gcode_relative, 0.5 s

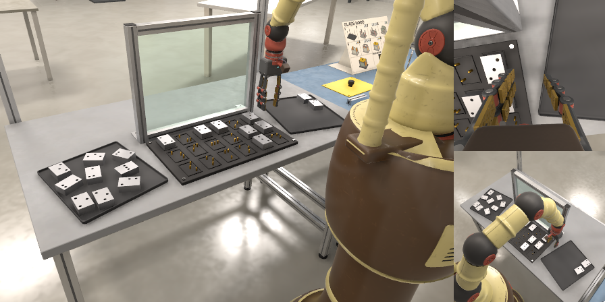R 612 119 82, 0 0 -100, 17 -98 0, 52. Base. Camera -526 680 648, 80 -28 -54, -31 -95 4

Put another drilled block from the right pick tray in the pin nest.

G91 G1 X66.6 Y-110.4 Z-0.1 A0.1 B0.0 C-3.1 S52.4
